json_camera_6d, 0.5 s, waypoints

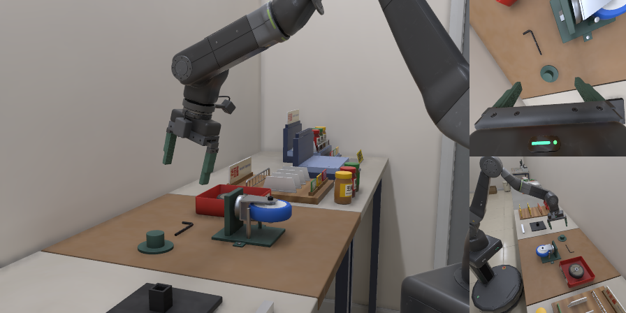R -108 26 1039, -22 93 28, 73 35 -58, 110. Base. Camera 375, -1 -99 -17
{"arm": {"position": [-0.108, 0.026, 1.039], "rotation": [0.643, -0.072, 0.763, 0.732, 0.349, -0.585], "gripper": 0.110}, "base": [0.000, 0.000, 0.000]}

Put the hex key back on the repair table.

{"arm": {"position": [-0.010, -0.017, 0.990], "rotation": [0.790, 0.045, 0.612, 0.500, 0.529, -0.686], "gripper": 0.110}, "base": [0.000, 0.000, 0.000]}
